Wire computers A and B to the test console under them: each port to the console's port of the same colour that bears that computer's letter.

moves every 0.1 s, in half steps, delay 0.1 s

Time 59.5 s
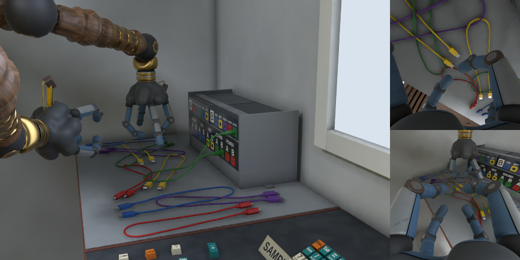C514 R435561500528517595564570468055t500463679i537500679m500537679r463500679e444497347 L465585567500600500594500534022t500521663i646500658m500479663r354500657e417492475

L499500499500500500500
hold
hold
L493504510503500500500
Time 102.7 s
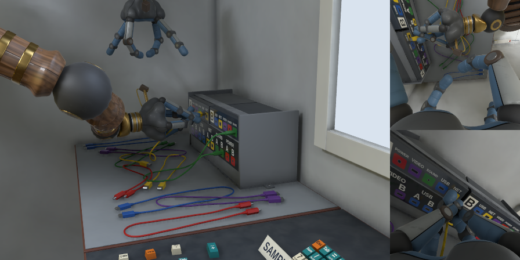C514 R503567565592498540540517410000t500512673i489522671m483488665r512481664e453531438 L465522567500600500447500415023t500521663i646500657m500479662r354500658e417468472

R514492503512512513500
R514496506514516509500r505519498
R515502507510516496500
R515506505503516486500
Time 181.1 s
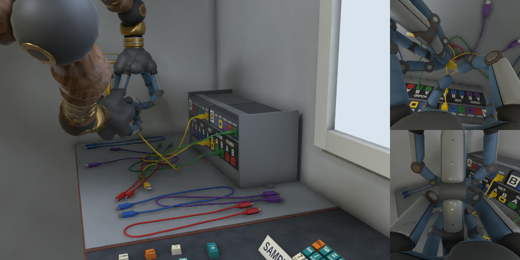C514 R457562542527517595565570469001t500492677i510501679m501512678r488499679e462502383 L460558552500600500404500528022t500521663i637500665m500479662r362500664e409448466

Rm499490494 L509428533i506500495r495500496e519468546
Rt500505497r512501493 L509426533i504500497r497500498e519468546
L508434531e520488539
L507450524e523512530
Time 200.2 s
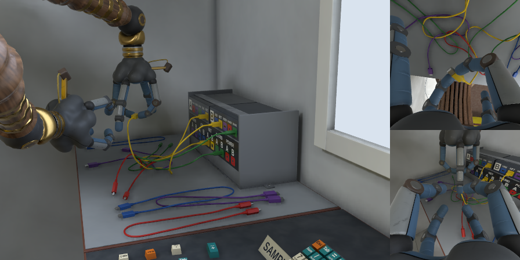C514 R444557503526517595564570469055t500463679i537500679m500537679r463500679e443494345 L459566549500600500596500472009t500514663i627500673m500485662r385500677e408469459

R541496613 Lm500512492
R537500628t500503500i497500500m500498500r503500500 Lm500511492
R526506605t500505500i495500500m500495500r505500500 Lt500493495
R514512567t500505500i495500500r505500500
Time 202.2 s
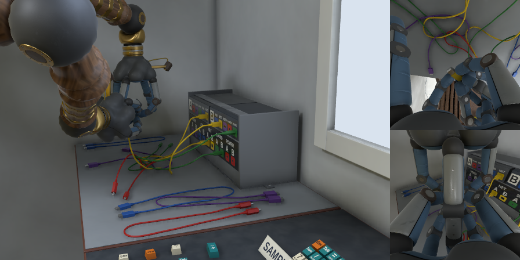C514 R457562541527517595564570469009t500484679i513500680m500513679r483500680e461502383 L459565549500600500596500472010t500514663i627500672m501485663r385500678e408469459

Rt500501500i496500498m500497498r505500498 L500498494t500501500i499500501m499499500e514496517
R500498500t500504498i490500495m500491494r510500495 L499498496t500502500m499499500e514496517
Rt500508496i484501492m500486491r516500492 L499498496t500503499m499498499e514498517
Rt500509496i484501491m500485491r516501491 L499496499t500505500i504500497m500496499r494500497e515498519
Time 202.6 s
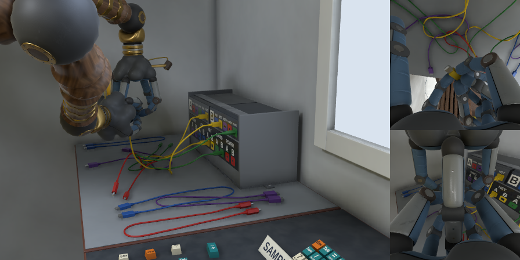C514 R458562542527517595564570469005t500485678i512499679m500510679r485499679e462501383 L459564549500600500596500472014t500516663i626500673m501483664r385500678e407468459

R499498496t500505497i488501493m500489493r512501493 L501486504i511500492m500495499r483500491e519492526
Rt500505497m500488493 L503476511t500503500i511500492m500497499r477500486e521490527
R500502497t500505497i488501493r513501493 L504466518i512500491m500499500r480500487e523484533
Rt500506497i487501493 L505454523i510500492r487500490e526476539
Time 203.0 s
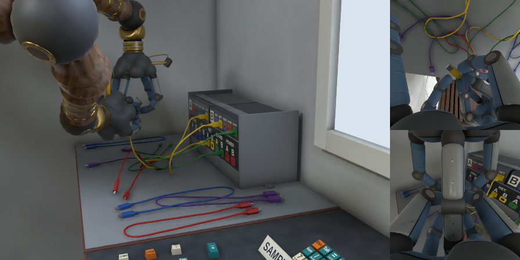C514 R458562542527517595564570469002t500487677i510499678m500509678r487499678e462501383 L460561550500600500596500472023t500521663i635500667m500478663r370500670e408466460

Rm500487493 L506442527i508500493r492500493e527470543
Ri487501492m500487492r514501492 L508426531r494500495e527462546
Ri486501492m500486492 L492416535r497500497e523456544
Rt500507496m500486491 L472412535r497500497e517452541
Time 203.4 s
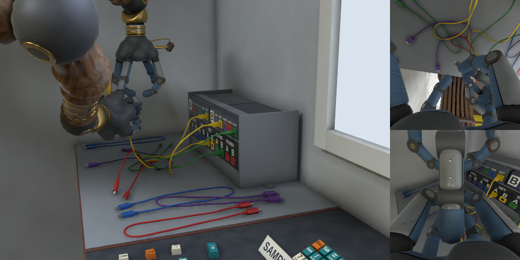C514 R458562542527517595564570469001t500487677i509499678m500508678r487499679e462501383 L461548557500600500596500472024t500521663i644500659m500478663r359500662e410459464

Ri486501491r515502491 L458424529r495500496e512456533
L457438522r495500496e509464527
L466456513e509474524
L477472508r497500497e512480527
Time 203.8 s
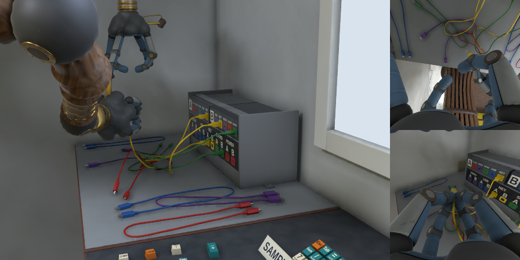C514 R458562542527517595564570469001t500488677i509500678m500508678r487498679e462501383 L454531564501600500596499472024t500521663i645500658m500478663r357500661e410449467

R500500497 L489486503
hold
hold
hold
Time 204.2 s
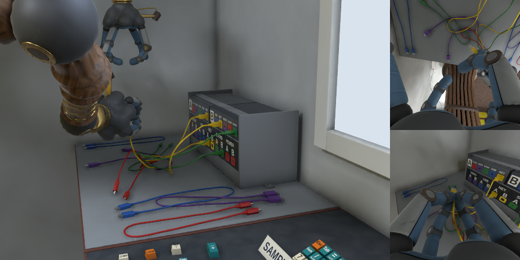C514 R458562542527517595564570469001t500488677i509500678m500508678r487498679e462501383 L451527566500600500596500472024t500521663i645500658m500478663r354500658e409447467

hold
hold
R497500497
L499500496
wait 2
R503508497502516496500 L509490497500504500500
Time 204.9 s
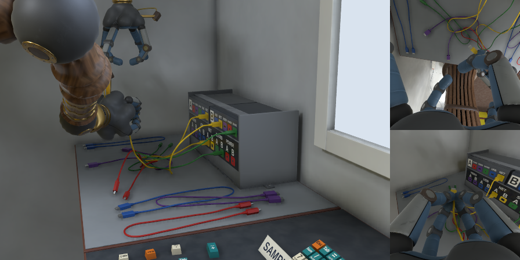C514 R457561542527517595564570469001t500488677i509500678m500508678r487498679e462501383 L451527566500600500596500472024t500521663i645500658m500478663r354500658e409447467

R509516497502534493500 L520482498500510500500
R510524499499548490500 L521490499500528500500t500498499i499500501m500503498r501500501
R514530500499558490500 L517506500500548500500t500499500i501500500m500502500r499500500e519490534
R516534499500564489500 L513516499500560500500t500498499i499500501m500503498r501500501e519490534
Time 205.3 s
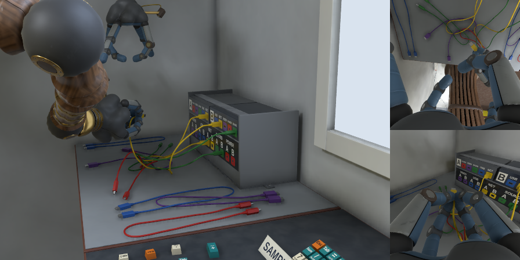C514 R460564542547515587560567456001t500488677i509500678m500508678r487498679e462508391 L454525566500600500593500462023t500521663i645500658m500479662r354500658e410446468

R516534499499568487500 L509522497501562499500t500496498i494500505m500506497r505500505e518494530
R520536500499570487500 L507524496501562499500t500500501i500500499m500499501r500499500e518496530
R527540502499568487500 L507524496500564500500i505500496r497500497e518496530
R544544508499556490500 L509524497500564500500i509500492e519496532
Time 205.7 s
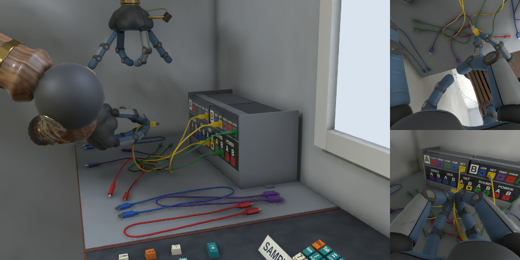C514 R466570542582510556538563432001t500488677i509500678m500508678r487498679e454533412 L457529566500600500566500424015t500518661i639500664m500483661r357500661e410444470

R559546515500542492500 L509524497500564500500i505500496e519496532
R570544518502524496500 L507524496500564500500i504500496e519498532
R573540519 L507524496501564499500i501500499e519496534
R569538517 L507524496501562499500e520498536
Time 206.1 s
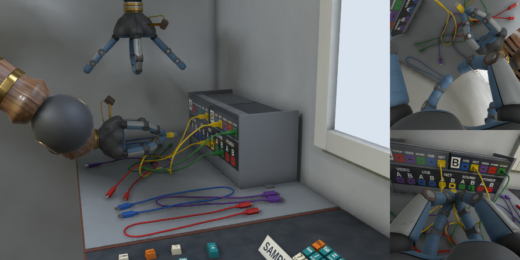C514 R479580544596505527519561423001t500488677i509500678m500508678r487498679e445545429 L459535566500600500522500402021t500520663i645500658m500480663r354500657e411443472

R558538517 L507524496500562500500e521500533
R544536514 L507524499500564500500e523502539
R531530509 L508524500500564500500e522500537
R517518503 L507524499500564500500e522502537
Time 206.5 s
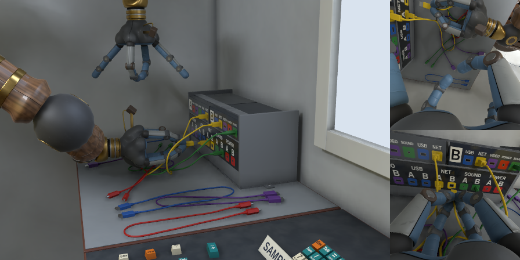C514 R492588548596505526518561423001t500488677i509500678m500508678r487498679e444545433 L461540566500600500473500404021t500520663i646500658m500480663r354500657e412442474

R507506499 L507524496501564499500e520502536
L507524496501562499500e519502534
L507524496500562500500e520502536
L509524497500564500500e522502537
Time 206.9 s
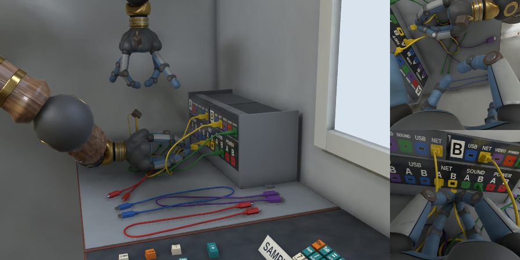C514 R495590549596505527518561423001t500488677i509500678m500508678r487498679e444545433 L463545566500600500431500428021t500520663i646500658m500480663r354500657e413442476

L507524499500564500500e520502536
L507522499500554500500e520504536
L506516497500542500500e518504533
L502508496501526499500
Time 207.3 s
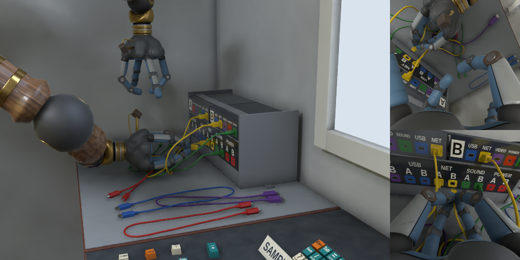C514 R495590549596505527518561423001t500488677i509500678m500508678r487498679e444545433 L465551567500600500406500466021t500520663i646500658m500480663r354500657e415442479

L500502497
hold
hold
R514502503
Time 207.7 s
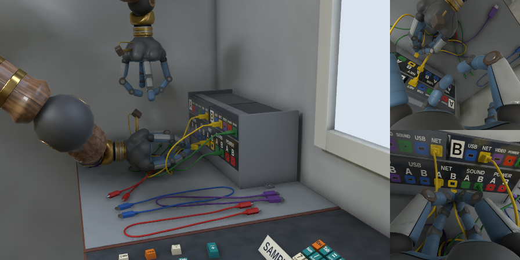C514 R495590549596505527518561423001t500488677i509500678m500508678r487498679e444545433 L465552566500600500403500477021t500520663i646500658m500480663r354500657e415442479

R530502508500498500500
R534500509501498501500
R530500508
R521500505
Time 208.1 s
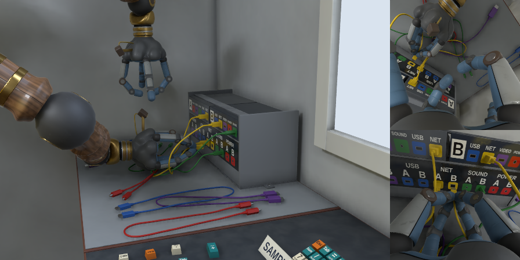C514 R500590551596506528518561423001t500488677i509500678m500508678r487498679e444544434 L465552567500600500403500477021t500520663i646500658m500480663r354500657e415442479

R511500503
R508498500
R508498500
R510500502
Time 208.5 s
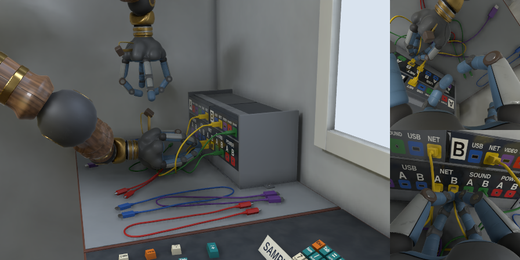C514 R503590552596506528518562423001t500488677i509500678m500508678r487498679e445543435 L465552566500600500403500477021t500520663i646500658m500480663r354500657e415442479

R510500502
hold
hold
hold
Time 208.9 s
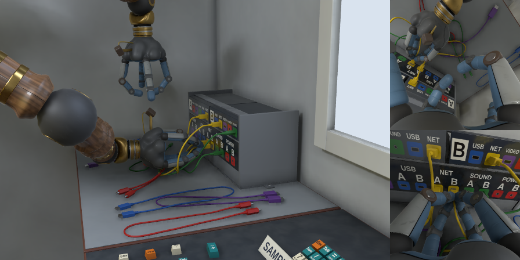C514 R504590552596506528518562423001t500488677i509500678m500508678r487499679e445543436 L465552566500600500403500477021t500520663i646500658m500480663r354500657e415442479

R511500500t500512493i479500486m500478486r522501486
R517500500t500516490i473500481m500473481r528501481
R518498502m500472480
R521498502
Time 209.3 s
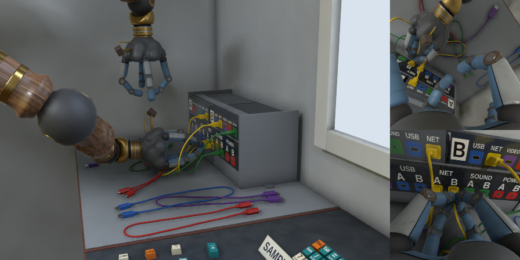C514 R505590553596506528518562423001t500488677i509500678m500508678r487499679e445543436 L465551566500600500403500477021t500520663i646500658m500480663r354500657e415442479

R527498502i472500480r528501480
R527498502
R528498501
R532498502
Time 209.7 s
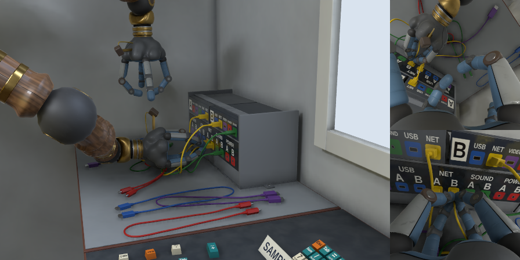C514 R506590553596506528518561423000t500488677i509500678m500508678r487499679e445542436 L465551566500600500403500477021t500520663i646500658m500480663r354500657e415442479

hold
R532498502 L501504499
hold
hold
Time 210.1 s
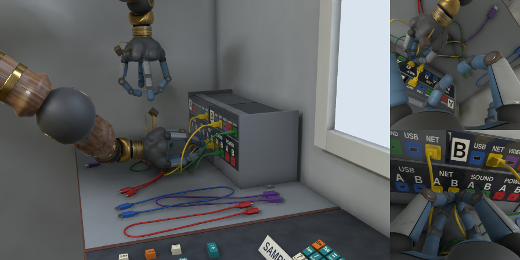C514 R506590553596506528518561423000t500488677i509500678m500508678r487499679e445542437 L465552566500600500403500477021t500520663i646500658m500480663r354500657e415443480

R525498501 L493508510500504500500
R518498496 L478514524500510500500
R509498495 L462522542499516501500
R503498492i473501481m500473480r528501481 L451528556500522500500e530500566
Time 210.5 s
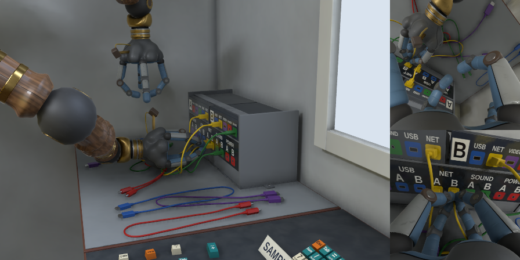C514 R506590553596506528518561423000t500488677i509499678m500508678r487499679e445543437 L462554570500600500402500482021t500520663i646500658m500480663r354500657e416443481

R502498493t500510493i482501487m500482486r520501486 L436534569500526500500e534500579
R500498492t500499499i499501496m500500496r504501495 L428538578500530500500e538508589
R499498493t500491502i512501501m500512501r492501500 L425542583500532500500e540518600
Rt500489503i514501502m501515502r490501501 L435544585500532500500e540526608
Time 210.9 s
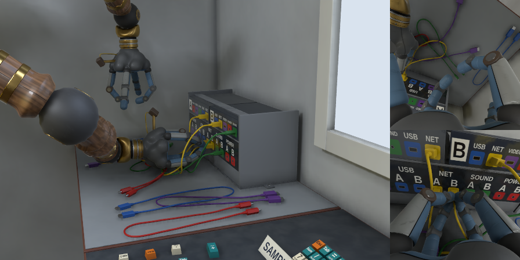C514 R506590553596506528518562423003t500487676i509500676m499509676r486499678e445542436 L448562587500600499400500503021t500520663i646500658m500480663r354500657e421443492

R496500493t500490502i513500503m501514503r490501502 L480552583503526500500e541550610
R494500494t500496500i506500501m500506501r492501501 L529558577503518500500e539566607
R483502491t500499500r495501501 L571558562e533576598
R466500488t500501500 L592554547500502500500e526582585
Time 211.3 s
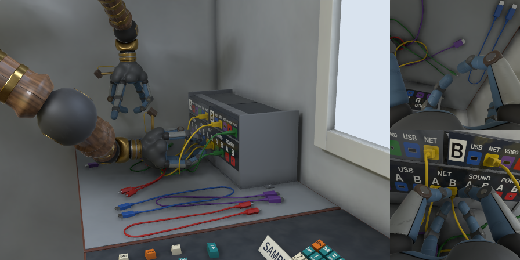C514 R505590552596506528518562423027t500477679i523500679m500523679r476500679e445543435 L447573605500600499402500521021t500520663i646500658m500480663r354500657e428450510

R447494482t500502499i498500499m500497499r500500499 L591546535e520574578
R434484475500500500500t500507497i489500495m500489495r511500495 L579538527e513560574
R421466470t500512493i482500490m500482490r520500490 L559526518
R409450465500498500500t500513493i481500489m500481489r521500489 L539518509
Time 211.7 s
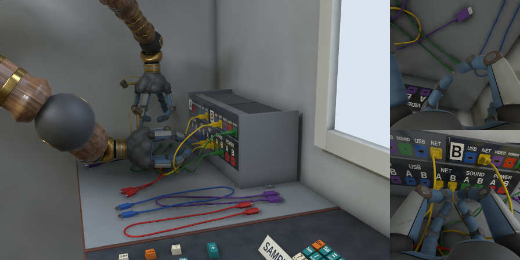C514 R493587548596507528518562423016t500481677i517500676m500516676r480500676e445544431 L466583613499600499402499521021t500520663i646500658m500480663r354500657e432463522

R403446454500490500500t500494504i509500505m500509505r494500505 L520508503503500497500
R407448440501480501500t500487505i515501506m500515506r486500506 L507502499
R417454427501466504500t500483504i520501505m500520505r481500505
R425464419500456506500t500483501i519500502m500519502r482500502
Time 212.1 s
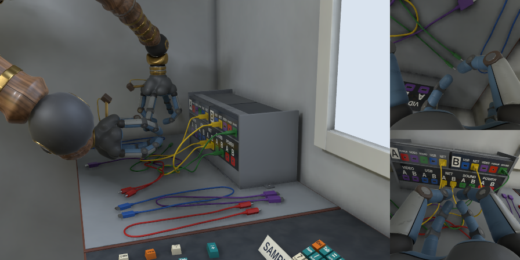C514 R472576538591509540526562426024t500477678i521500677m500521678r479500678e447543419 L469585615499600500402500521021t500520663i646500658m500480663r354500657e433467525

R430470415501450507500r487500501e546406389
R428472414501446507500
R428470414501446507500
R428472414500446508500
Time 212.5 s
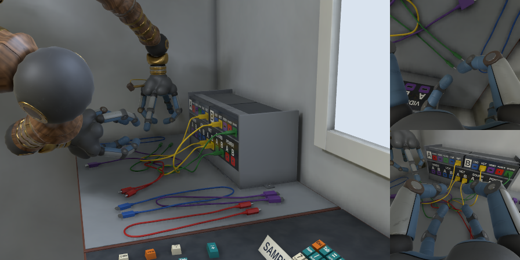C514 R455569521570513571548565441054t500463679i536500679m500536679r464500679e456523391 L470585615500600500402500521021t500520663i646500658m500480663r354500657e433467525

R431474416500446508500
R437476422500450508500
R446480435500458508500e483416430
R461488454500470506500e479454440
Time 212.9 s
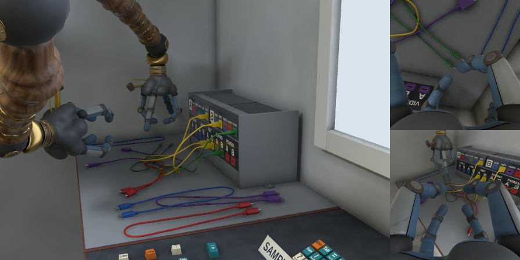C514 R441563507542516589561568459054t500463679i537500679m500537679r463500679e457495368 L470585615500600500402500521021t500520663i646500658m500480663r354500657e433467525

R478494468500480503500e484478466
R489498483
hold
hold
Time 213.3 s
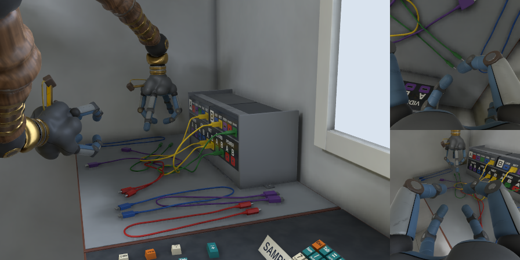C514 R435561500528517594565569468054t500463679i537500679m500537679r463500679e451489355 L470585615500600500402500521021t500520663i646500658m500480663r354500657e433468525

hold
R496502479e490514490 L499514499500498500500
R491502462e464526454 L497528500500496500500
R487502446500498500500e437532425 L494542503500494500500
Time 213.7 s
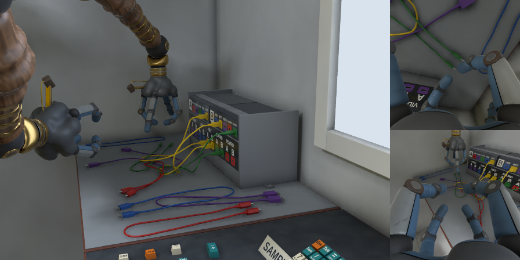C514 R434561498528517594565569468054t500463679i537500679m500537679r463500679e449489352 L470587615500600500402500520021t500520663i646500658m500480663r354500657e433468526

R484504435e413536409 L496550507501492499500
R484504437e410534417 L494554508501492499500
R488502447e425526442 L496550507500494500500
R494502467e460518472 L497540506500494500500
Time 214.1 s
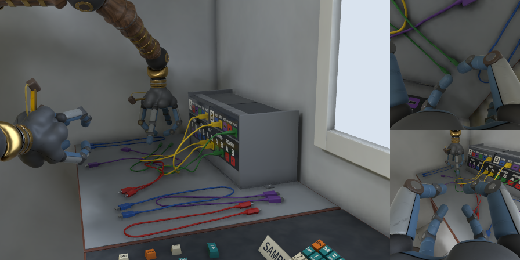C514 R431561486527518595565569468054t500463679i537500679m500537679r463500679e428496331 L469597617500600500401500515021t500520663i646500658m500480663r354500657e433475529

R499504484 L499528501
L499520499
L500518497
L497514497
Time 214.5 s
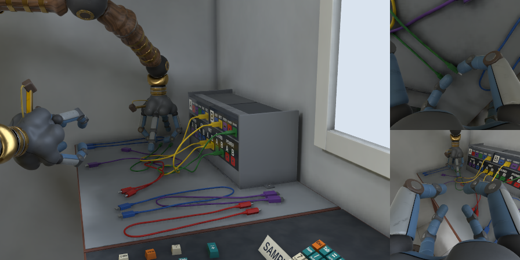C514 R430562484527518595565569469054t500463679i537500679m500537679r463500679e420498325 L469604618499600500401499512021t500520663i646500658m500480663r354500657e433481532

L492508497
L486504497
L486504497
L489504497500502500500
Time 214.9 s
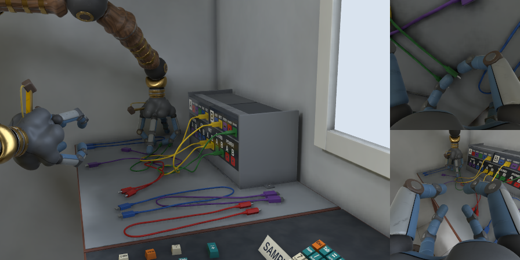C514 R430562484527518595565569469054t500463679i537500679m500537679r463500679e420498325 L467605618500600500401500513021t500520663i646500658m500480662r354500657e433482531

L492508497t500499500
L494512497t500495500m500504501e498510530
L496512496m500499501e498514527
L499510496t500495500e498518524
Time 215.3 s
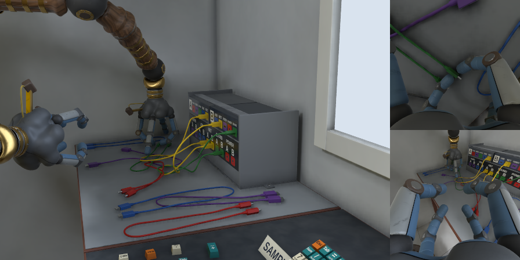C514 R430562484527518595565569469054t500463679i537500679m500537679r463500679e420498325 L466606618501600500401501513014t500517663i646500658m500483662r354500657e433481532

L497512497t500495500e498522524
L497512497t500495500e498520527
L496512496t500495500
Lt500495500
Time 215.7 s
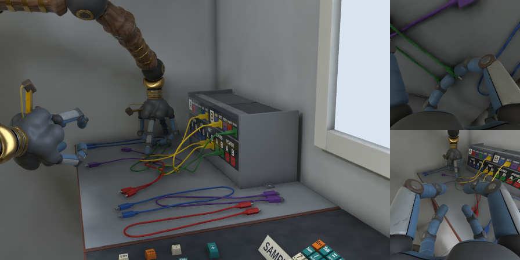C514 R430562483527518595565569469054t500463679i537500679m500537679r463500679e420498325 L466606618502600500401502513008t500511663i646500658m499483660r354500657e433481532

Lt500499499
L497504497t500497497i498500502m501502499r503500502
L497494497t500494494i494500505m501507496r507500506
L499484496t500492494i493500506m501511494r508500506
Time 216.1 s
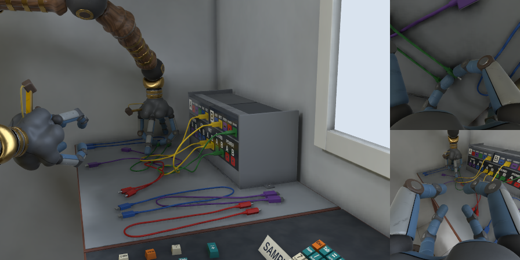C514 R430562484527518595565569469054t500463679i537500679m500537679r463500679e420498325 L466606618501600499401501513006t500508662i645500658m499482661r356500659e433481532

L499474496i492500506r508500506
L499464496i492500506m500511493r508500506
L497456497i492500506r508500505e500478517
L499440499i492500505r508500505e498468516
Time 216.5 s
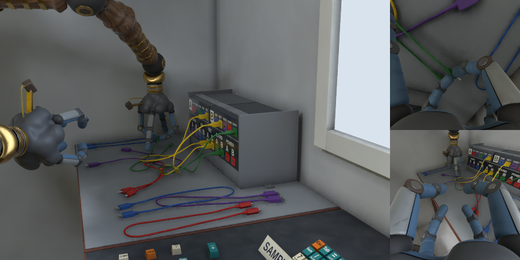C514 R430562484527518595565569469054t500463679i537500679m500537679r463500679e420497325 L466600617500600500401500513004t500506661i635500666m500483662r365500666e433478530

L500426500i492500505r508500505e498462510
L499416499i492500505r508500504e498458513
L500410497i492500505r507500504e497456511
L497410497i493500504r507500504e496458510
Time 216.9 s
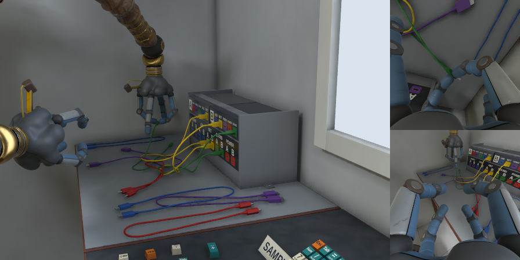C514 R430562484527518595565569469054t500463679i537500679m500537679r463500679e420497325 L466583618500600500401500513004t500506661i626500673m500483662r376500672e433467527

L499412496e495460513
L498422477r505500503e494460500
L495434452501502501500i498500500r505500503e492460477
L492454422501504501500e490468455
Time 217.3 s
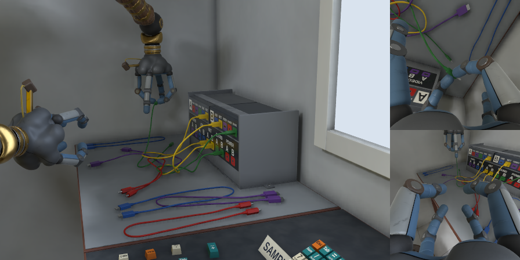C514 R430562484527518595565569469054t500463679i537500679m500537679r463500679e420498325 L466565615500600500401500513004t500506661i620500676m500483662r382500676e431456523

L488476398499506501500i498500501e487478440
L487490388499506501500i497500501e484482435
L488496387500506500500e480482433
L490496388501506501500e477484436
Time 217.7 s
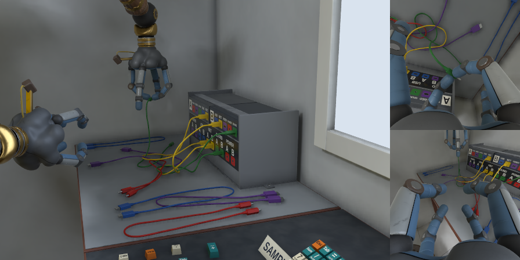C514 R430562483527518595565569469054t500463679i537500679m500537679r463500679e420498325 L463560593501600500402501518004t500506661i616500677m500483662r385500677e427448504

L488496387500506503500e473484434
L487494388499506501500e472484439
L487496388499506501500e469494436
L487494388499504501500e466518424
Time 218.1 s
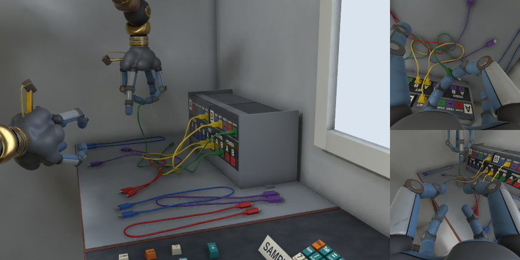C514 R430562484527518595565569469054t500463679i537500679m500537679r463500679e420498325 L461558569500600500402500522004t500506661i615500677m500483662r385500677e418443485

L488494387499506501500
L490498388500506500500
L487502394500506500500e460492450
R503502506 L493516440499504501500
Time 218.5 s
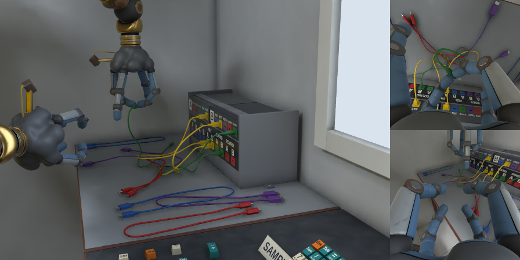C514 R430562483527518595565569469054t500463679i537500679m500537679r463500679e421498325 L458558545500600501403500526004t500506661i615500677m500483662r385500677e407444465

R508502523 L504534510499502501500
R515502544 L510542548
R520502564 L509534547
R519502560 L502518526
